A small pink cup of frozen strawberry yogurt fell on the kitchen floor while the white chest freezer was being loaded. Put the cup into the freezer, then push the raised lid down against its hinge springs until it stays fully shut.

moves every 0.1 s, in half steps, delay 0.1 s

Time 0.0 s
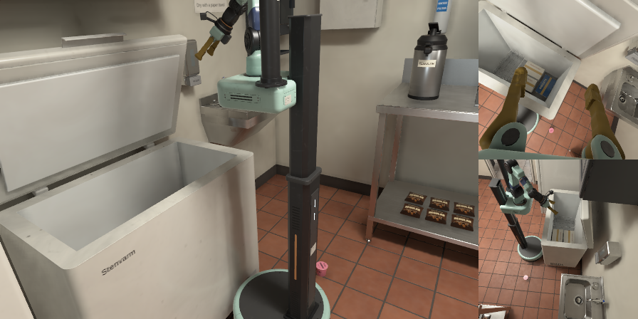C524 R461533589436573524532497595100e512464533

hold
R509506509504500496500
R523514523507498492500
R540520537511494485500
R555526547515492479500
R568534554518492473500
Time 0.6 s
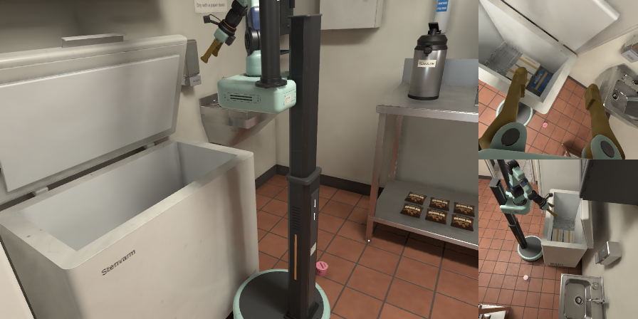C524 R469537596443577528528487595100e511464538

R582538557520490469500
R594542558518488467500
R604544557518486465500
R610544551518486461500
R613544545516486461500
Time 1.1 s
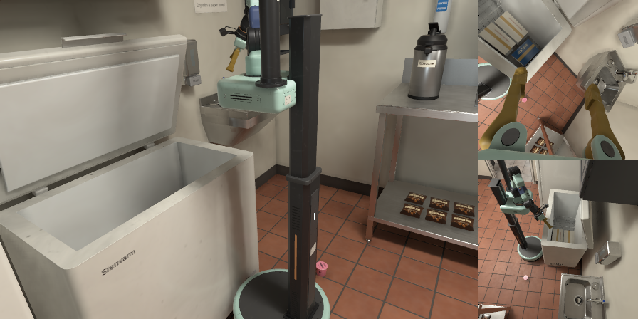C524 R493548611463586535509466594100e515468548

R617544537512484461500
R618544530508482461500
R620544522506482462500
R621544514504480462500
R623544506504480464500
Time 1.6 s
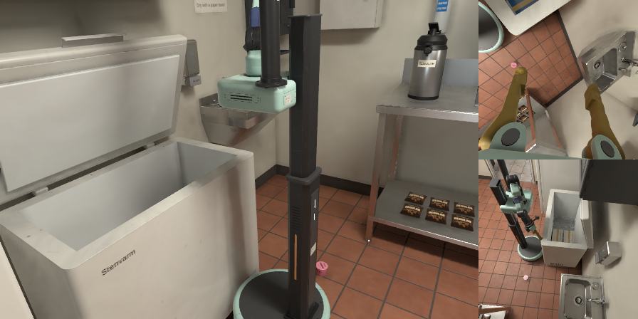C524 R524560618485592536481461590100e523474557

R622542500500480464500
R624542492498480464500
R621544484496478464500
R619544476494476466500
R618542468492476466500
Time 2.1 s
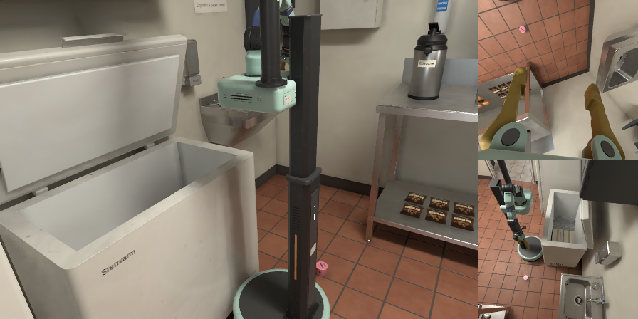C524 R556571615504594533453473584100e534482562

R612542463490478469500
R604540459488478473500
R590536460488480475500
R576530461491482479500
R560524466491486483500
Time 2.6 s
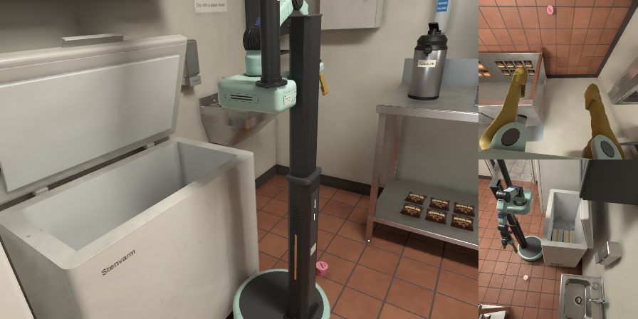C524 R581581605519594527433492574100e545490561

R548520471491488487500
R531512480493492490500
R513504491
hold
hold
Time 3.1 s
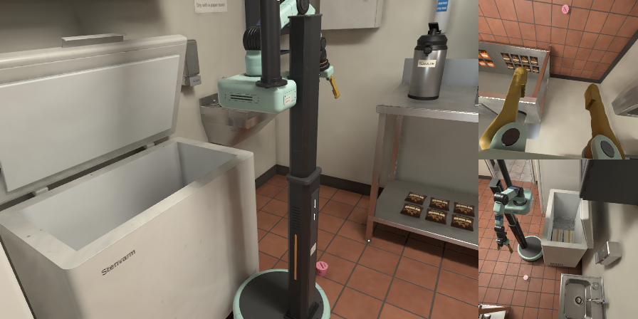C524 R588584601524594524428500570100e548493560

hold
R500502500
R500508500e500506500
R500514500e500514500
R500520500e500520498
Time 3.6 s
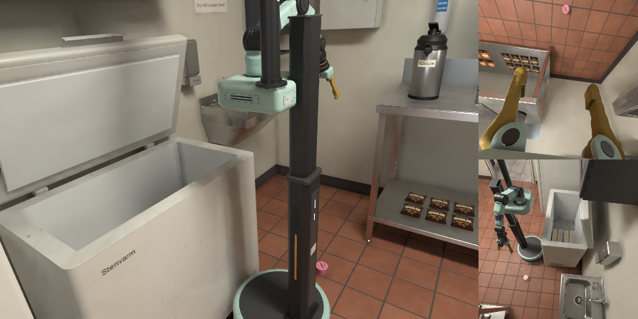C524 R588586601524594524429500570100e548494561

R500526500e500526498
R500532500e500532500
R500538500e500538500
R500544500e500544500
R500550500e502548500
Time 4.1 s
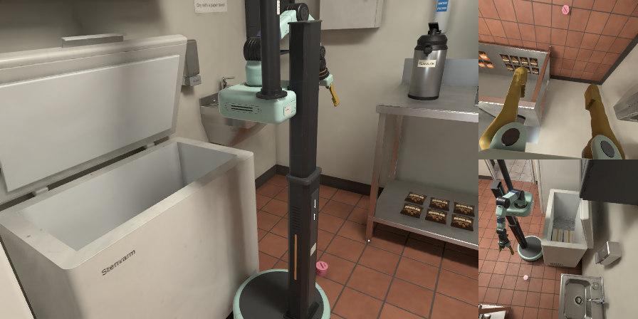C524 R588595601524594524429500570100e548504561

R500552500e502550502
R500548500e502548502
R500544500e500542500
R500540500e500540500
R500540500e500540500
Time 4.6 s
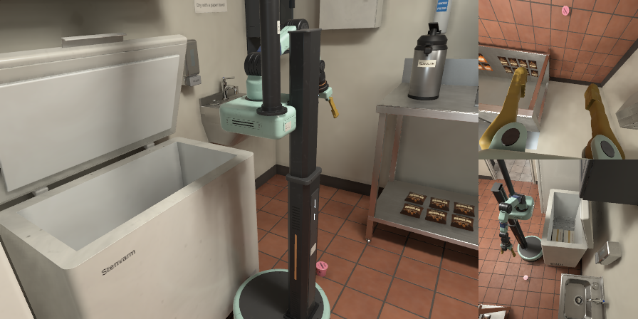C524 R588607601524594524429500570100e549516561

R500540500e500540500
R500538500e500538500
R500536500e500536500
R500536500e500536500
R500536500e500536498
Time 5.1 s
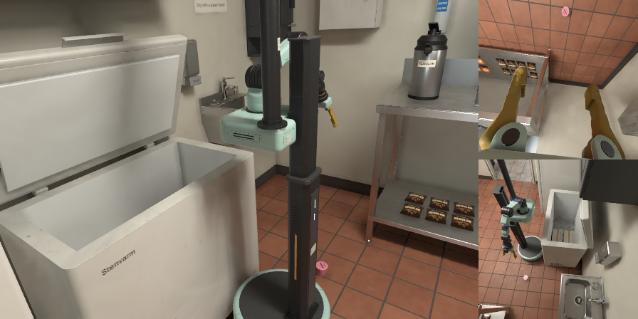C524 R588618601524594524429500570100e549526561

R500540500e500540500
R500540500e500540500
R500536500e500538498
R500540500e500540500
R498540500e500540500
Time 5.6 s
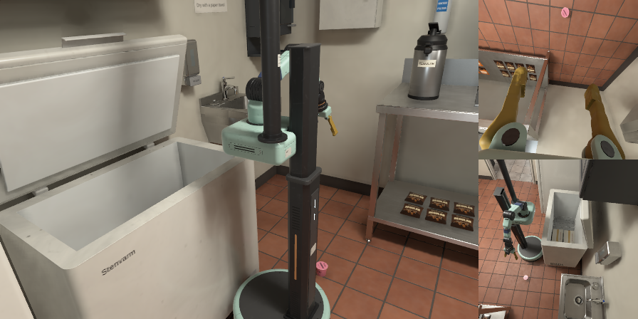C524 R588628601524594524429500570100e549536561

R500542500e500542500
R500542500e500542500
R500542500e500542500
R500540500e500540500
R500540500e500540500
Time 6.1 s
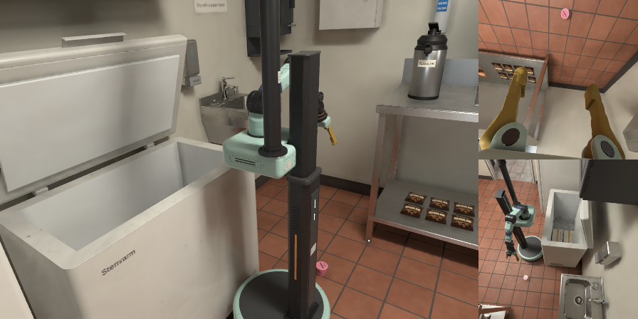C524 R588639601524594524429500570100e549547561

R500540500e500540500
R500540500e500540500
R500540500e500540500
R500538500e500538500
R500538500e500538500
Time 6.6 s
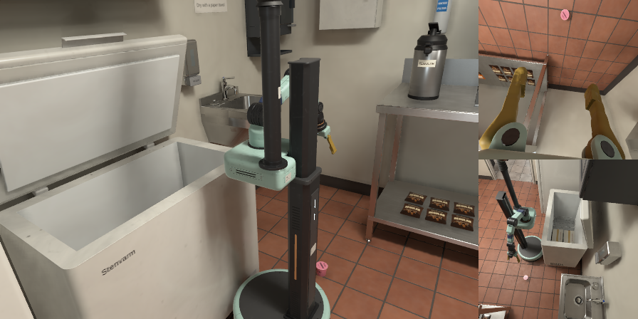C524 R588650601524594524429500570100e549558561

R500538500e500538500
R500538500e500538498
R500540500e500540498
R500540500e500542500
R500540500e500540500
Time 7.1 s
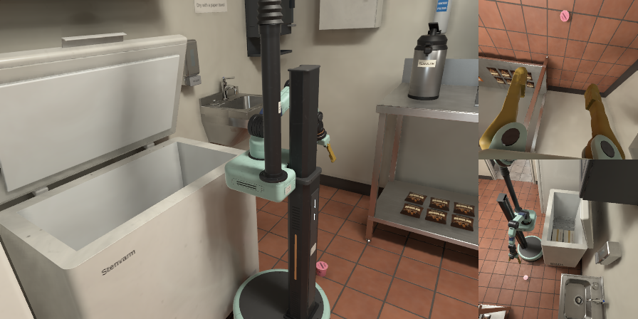C524 R588660601524594524429500570100e549568561

R500540500e500538500
R500540500e500538500
R500538500e500538500
R500538500e500538500
R500536500e500536500
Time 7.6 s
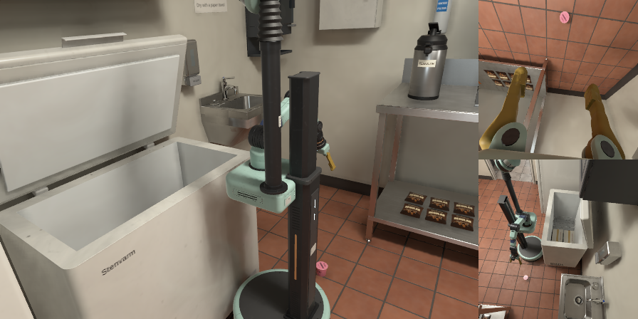C524 R588670601524594524429500570100e549579561

R500534500e498534498
R498538500e498538498
R498540500e498540498
R500536500e498538498
R500528500e498532496
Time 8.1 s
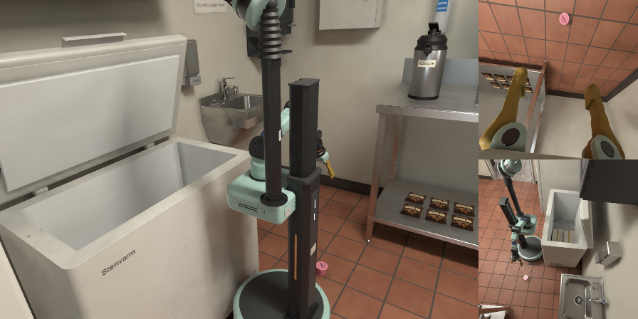C524 R588680601524594524429500570100e548589561

R500522500e498526498
R500518500e500518500
R500512500
hold
hold
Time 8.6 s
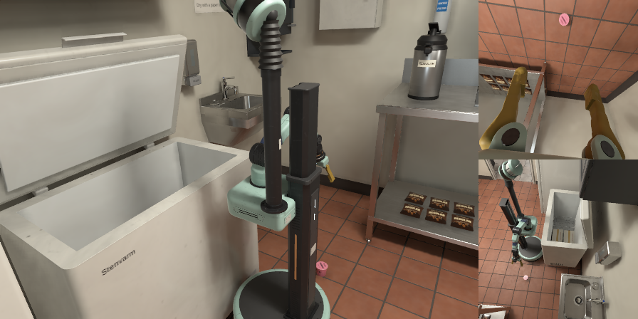C524 R588684601524594524429500570100e548593561

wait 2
R500506500e500506498
R500512500e500512498
R500518500e500518500
R500524500e500524500
R500532500e500532500
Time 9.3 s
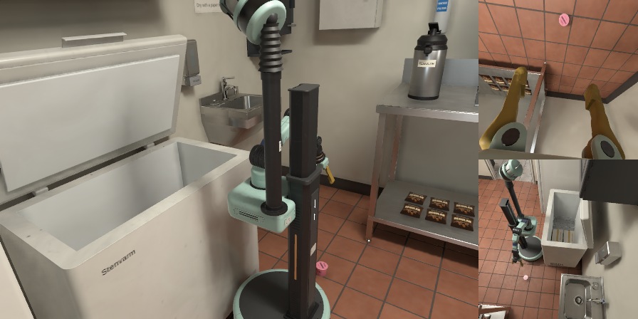C524 R588687601524594524429500570100e548596561

R500538500e500538500
R500544500e500542500
R500548500e502546502
R500548500e502546502
R500546500e502544500
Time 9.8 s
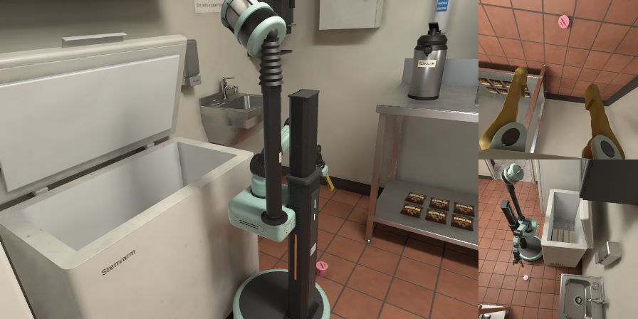C524 R588698601524594524429500570100e549608561

R500542500e500542500
R500540500e500540500
R500540500e500540500
R500542500e500542500
R500542500e500542500
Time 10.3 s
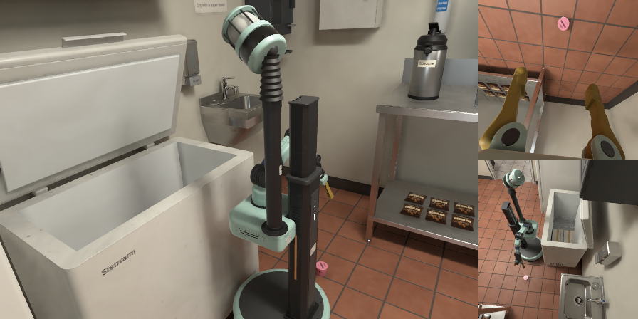C524 R588709601524594524429500570100e549619561

R500540500e500540500
R500538500e500538500
R500538500e500538500
R500538500e500538500
R500536500e500538498
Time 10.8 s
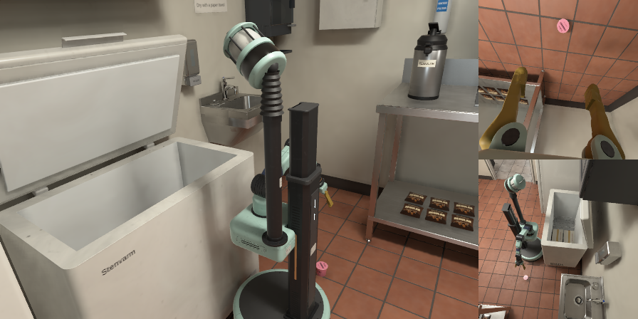C524 R588720601524594524429500570100e549629561

R500540500e500540498
R500542500e500542500
R500542500e500542500
R500544500e500544500
R500544500e500544500
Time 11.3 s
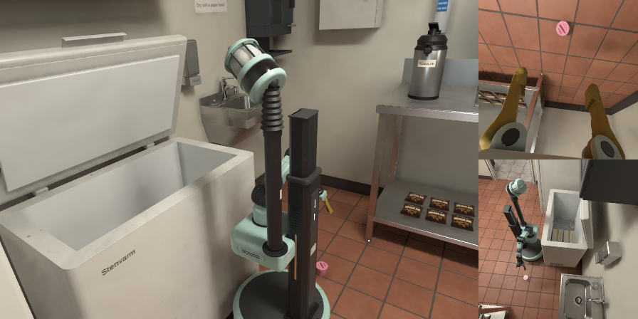C524 R588731601524594524429500570100e549640561

R500542500e500542500
R500540500e500540500
R500540500e500540500
R500540500e500540500
R500540500e500540500
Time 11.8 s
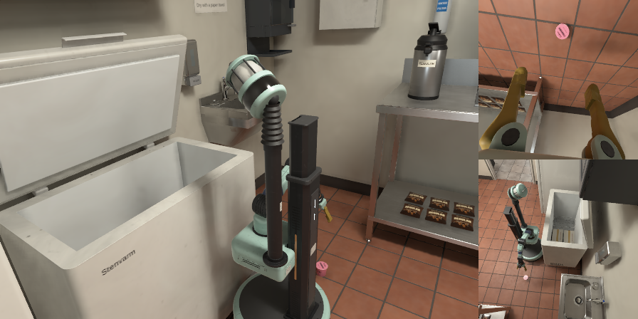C524 R588742601524594524429500570100e549651561

R500540500e500540500
R500538500e500540500
R500542500e500542500
R500542500e500542500
R500542500e500542500
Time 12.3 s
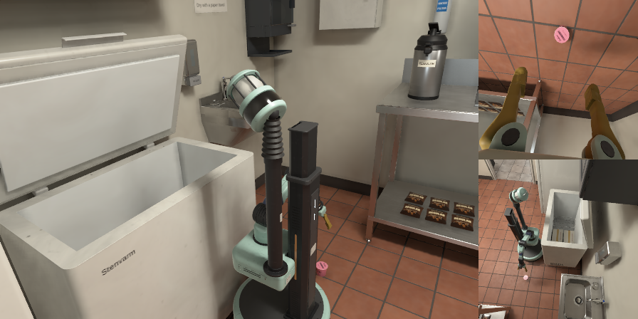C524 R588753601524594524429500570100e549662561

R500542500e500542500
R500542500e500542500
R500540500e500540500
R500540500e500540500
R500540500e500540500
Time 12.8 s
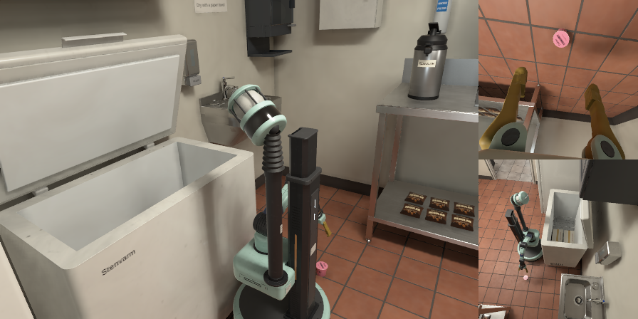C524 R588764601524594524429500570100e549673561

R500538500e500540500
R500540500e500540500
R500540500e500540500
R500540500e500540500
R500538500e500538498
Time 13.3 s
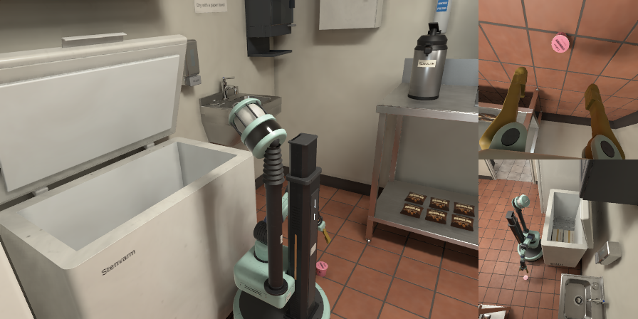C524 R588774601524594524429500570100e549683561

R500538500e500538498
R500534500e498536498
R500526500e498530496
R500518500e498522498
R500514500e500514500
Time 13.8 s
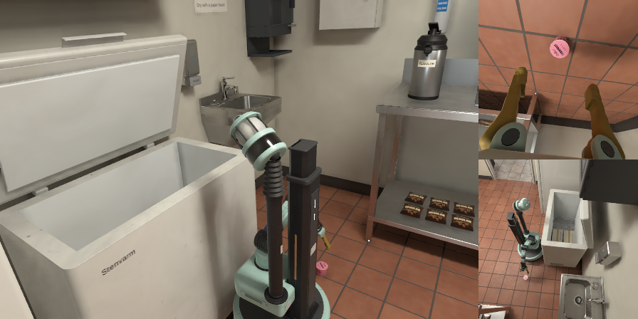C524 R588782601524594524429500570100e548692560

hold
hold
hold
hold
R500504500
R500512500e500512500
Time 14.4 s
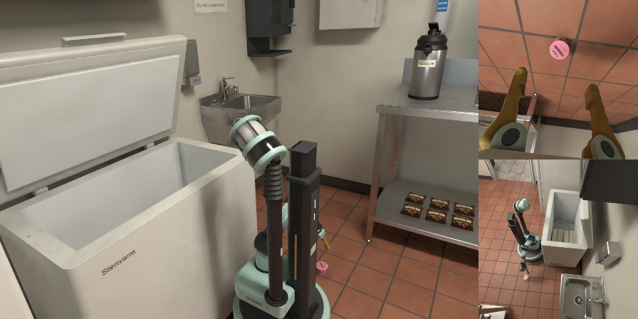C524 R588784601524594524429500570100e548693561

R500526500e500528498
R500540500e500542498
R500552500e502550500
R500558500e502552504
R500550500e502546502
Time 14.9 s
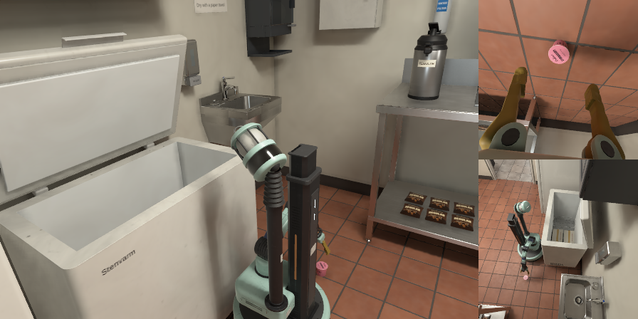C524 R588794601524594524429500570100e549704561

R500540500e500540500
R500538500e500538498
R500540500e500540500
R500540500e500540500
R500540500e500540500
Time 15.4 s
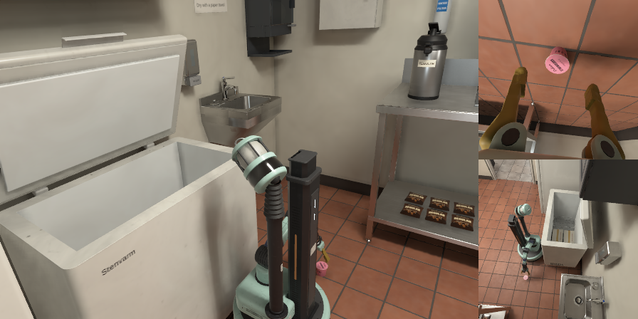C524 R588805601524594524429500570100e549714561

R500536500e498536498
R500524500e496530496
R500510500
hold
hold
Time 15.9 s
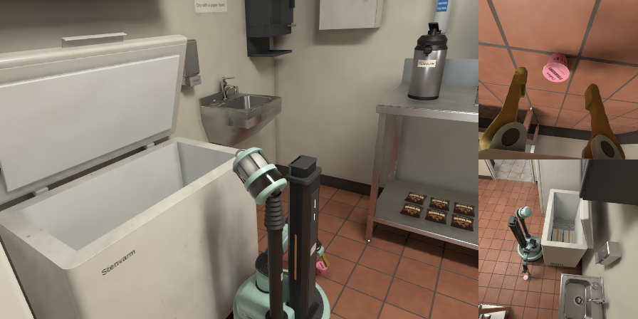C524 R588811601524594524429500570100e548720560

hold
hold
R507518508
R515536515
R521548519
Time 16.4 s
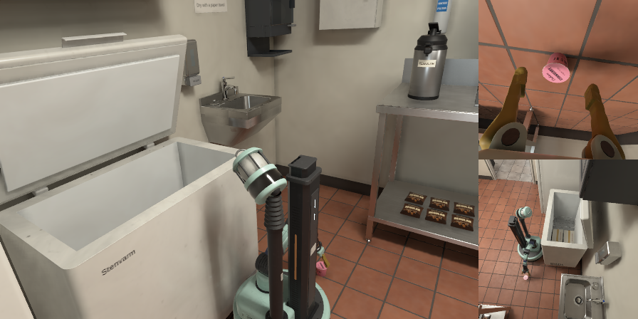C524 R589815602524594524429500570100e549724562

R523550521
R523548521
R521544519
R517534515
R513524511
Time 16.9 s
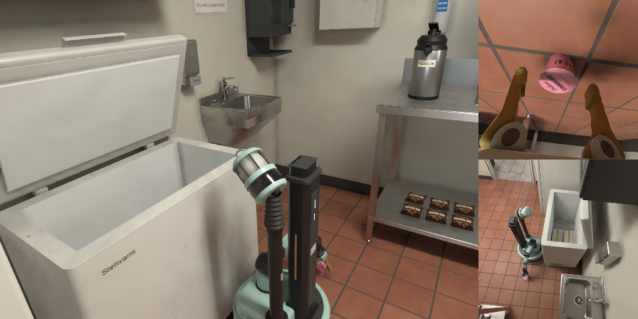C524 R595827607523594524428500570100e553740564

R506512506
hold
hold
hold
R502502500500502500460
R502502500500502500460
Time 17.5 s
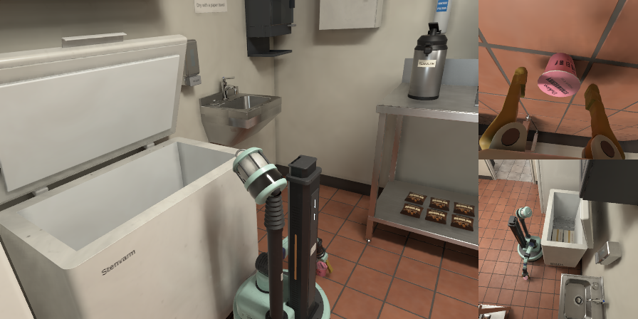C524 R595828608524594524429500570100e553742564

R500500500500500500460
hold
hold
R500500500500500500460
R500500500500500500460
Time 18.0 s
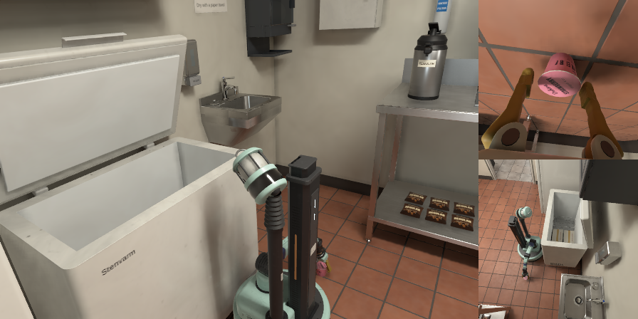C524 R596828608524594524429500570064e553742564

R500500500500500500490
R500500500500500500490
R500500500500500500490
hold
hold
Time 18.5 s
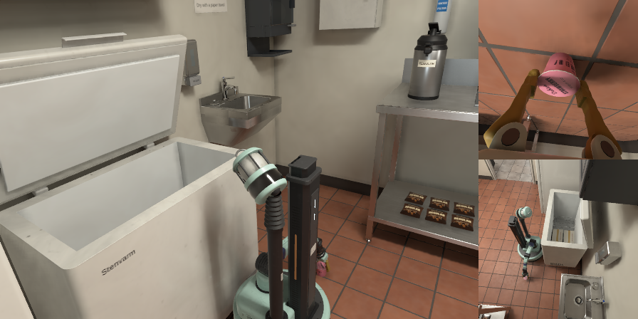C524 R596828608524594524429500570063e553742565

R498492498
R494474494
R491454491
R489438489
R487426487500500500500
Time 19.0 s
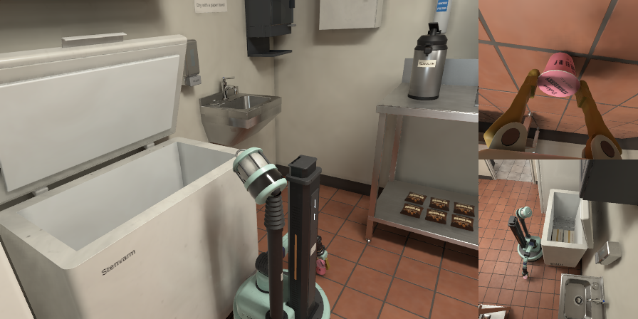C524 R594820606524594524429500570063e552732563

R485416485
R483410483500500500500
R483406483502500500500
R483404483
R485404483500500500500
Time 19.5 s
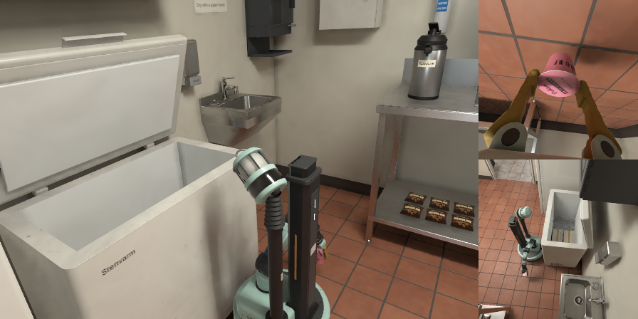C524 R590796602525593526429500570063e545712557

R485408485500500498500
R485414485
R487424487
R491436491502500500500
R494456494
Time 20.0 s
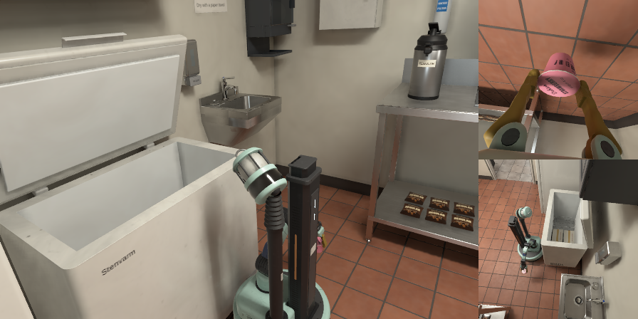C524 R586775598526593527429500570063e537701549

R498480498
hold
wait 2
R500498500
R500492500e500492500
R500486500e500484500
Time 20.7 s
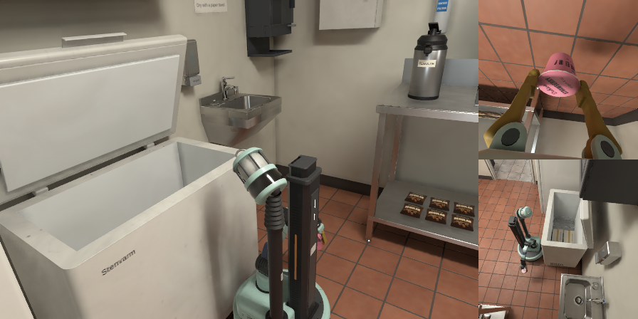C524 R586772598526593527429500570063e536700548

R500480500e500478500
R500474500e500474500
R500466500e500468500
R500460500e500460500
R500456500e498456500
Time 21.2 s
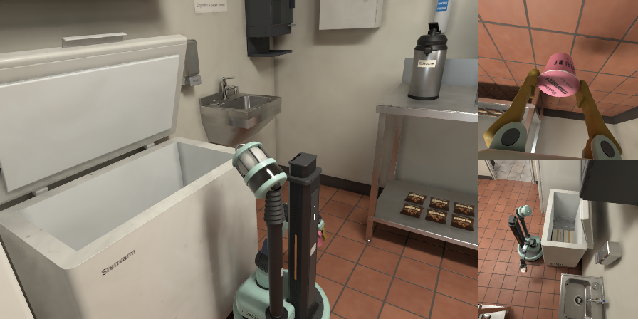C524 R586765598526593527429500570063e536692548

R500450500e498454498
R500444500e496454498
R500448500e498454498
R500456500e500456500
R500456500e500456500
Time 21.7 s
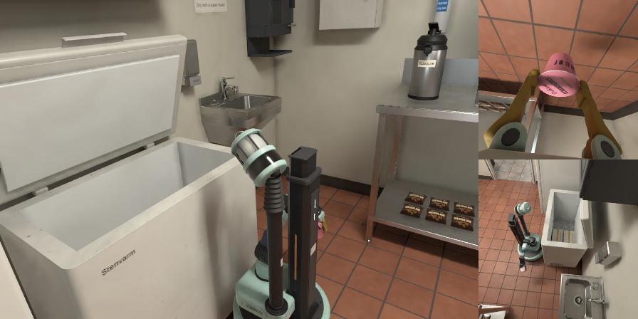C524 R586752598526593527429500570063e536680548

R500454500e498456500
R500454500e498456500
R500456500e500456500
R500458500e500456500
R500458500e500456500
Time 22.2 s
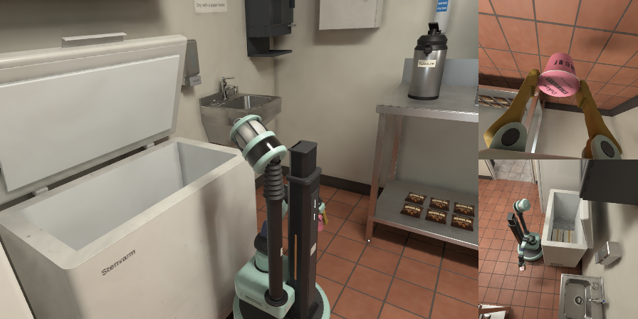C524 R586740598526593527429500570063e536669548

R500454500e498456500
R500456500e498456500
R500458500e500456500
R500456500e500456500
R500456498e498456500
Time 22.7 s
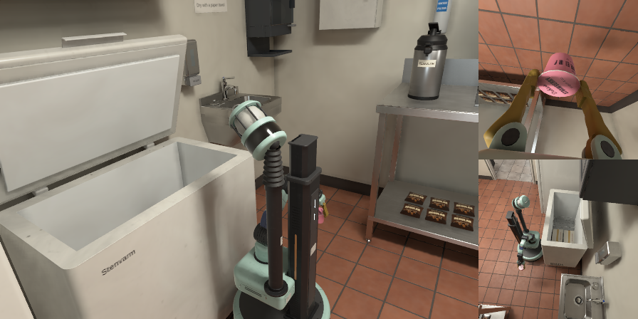C524 R586729598526593527429500570063e536657548

R500458500e500456500
R500456500e500456500
R498454500e498456500
R500452500e498456498
R500456500e500456500
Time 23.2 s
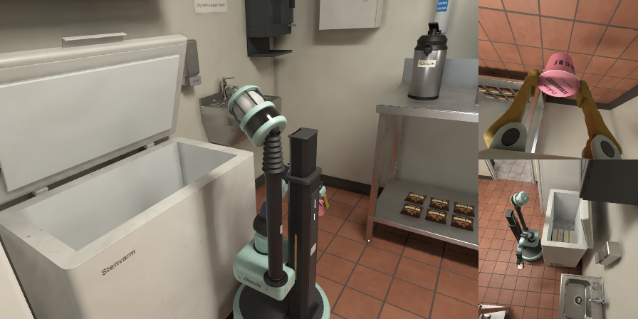C524 R586717598526593527429500570063e536646548

R500456500e500456500
R500458500e500456500
R500454500e500456500
R500458500e500456500
R500456500e500456500
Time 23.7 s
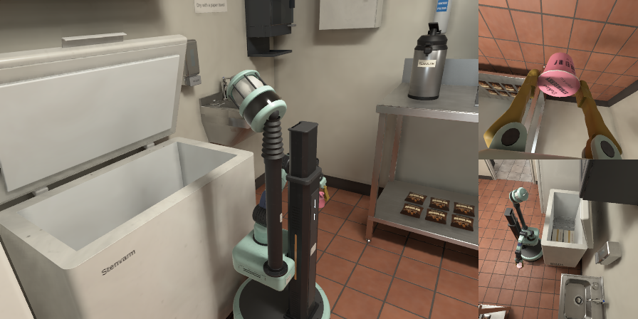C524 R586706598526593527429500570063e536634548

R500456500e500456500
R500452500e498456500
R500454500e498456500
R500458500e500456500
R500458500e500456500
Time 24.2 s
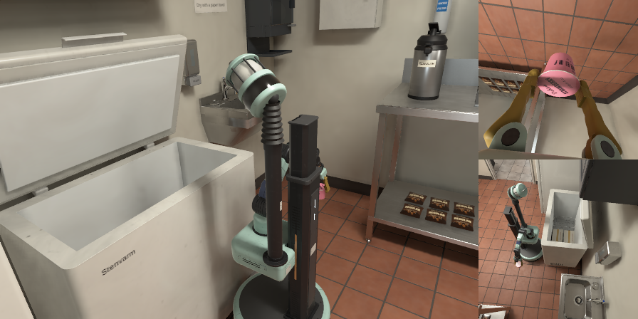C524 R586694598526593527429500570063e536623548

R500456500e500456500
R500454500e498456500
R500456500e498456500
R500456500e498456500
R500458498e500456500
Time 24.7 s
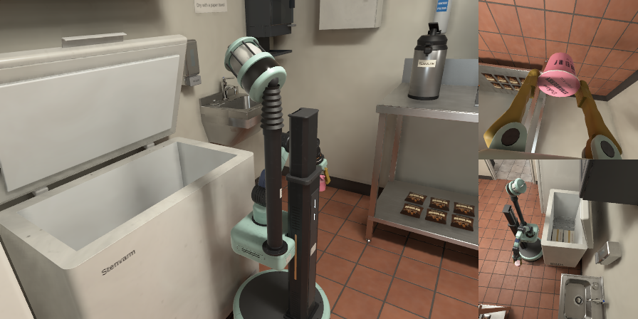C524 R586683598526593527429500570063e536611548

R500460498e500456500
R498464500e500458502
R498472500e500464502
R500478500e500476502
R500484500e500486500
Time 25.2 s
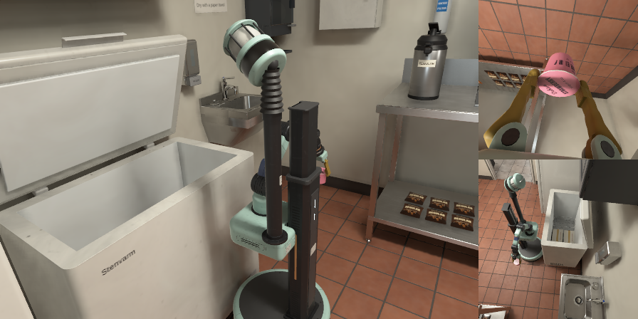C524 R586674598526593527429500570063e536601548

hold
hold
hold
hold
R500496500
R500486500e500486500
